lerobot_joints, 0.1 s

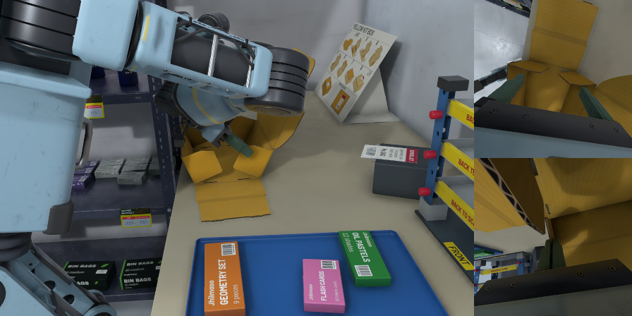R joints 88 11 -105 108 27 -108 126, 447 -58 77, 65 -33 -69, 45 89 0, 2. L joints 79 29 -62 93 64 -103 -61, 508 162 124, -1 1 -100, 90 -44 -1, 109. Torso joints 460. Base. Camera -72 -806 454, 50 77 -40, 82 -56 -5
{"right_j1.pos": 88.0, "right_j2.pos": 11.3, "right_j3.pos": -105.3, "right_j4.pos": 108.0, "right_j5.pos": 26.7, "right_j6.pos": -108.4, "right_j7.pos": 126.5, "right_grip.pos": 2, "left_j1.pos": 79.2, "left_j2.pos": 29.4, "left_j3.pos": -61.9, "left_j4.pos": 93.4, "left_j5.pos": 63.9, "left_j6.pos": -102.8, "left_j7.pos": -61.4, "left_grip.pos": 99, "t1.pos": 459.6, "forward.pos": 0.0, "left.pos": 0.0, "turn_left.pos": 0.0}

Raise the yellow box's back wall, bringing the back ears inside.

{"right_j1.pos": 88.0, "right_j2.pos": 11.3, "right_j3.pos": -105.4, "right_j4.pos": 107.6, "right_j5.pos": 26.8, "right_j6.pos": -108.4, "right_j7.pos": 126.3, "right_grip.pos": 0, "left_j1.pos": 79.0, "left_j2.pos": 29.3, "left_j3.pos": -62.1, "left_j4.pos": 93.1, "left_j5.pos": 63.6, "left_j6.pos": -102.3, "left_j7.pos": -61.7, "left_grip.pos": 99, "t1.pos": 459.5, "forward.pos": -0.1, "left.pos": 0.1, "turn_left.pos": 0.0}
